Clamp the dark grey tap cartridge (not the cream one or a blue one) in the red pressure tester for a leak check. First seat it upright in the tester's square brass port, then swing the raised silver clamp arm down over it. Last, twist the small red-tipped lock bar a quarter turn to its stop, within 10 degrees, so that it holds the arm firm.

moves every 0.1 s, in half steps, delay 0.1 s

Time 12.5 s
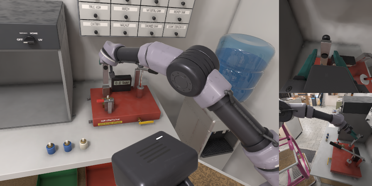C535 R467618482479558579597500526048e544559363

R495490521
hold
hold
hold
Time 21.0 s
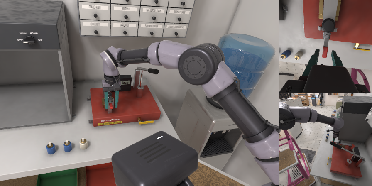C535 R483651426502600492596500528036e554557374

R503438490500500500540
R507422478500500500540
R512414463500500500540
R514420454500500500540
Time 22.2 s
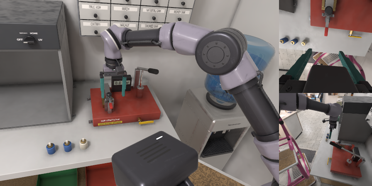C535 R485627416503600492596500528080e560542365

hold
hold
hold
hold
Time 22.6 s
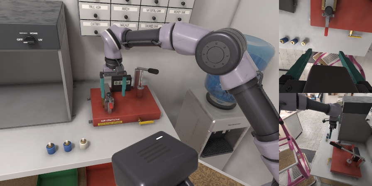C535 R485627416503600492596500528080e560542365

hold
hold
hold
hold
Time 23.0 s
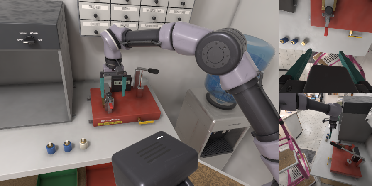C535 R485627416503600492596500528080e560542365

done
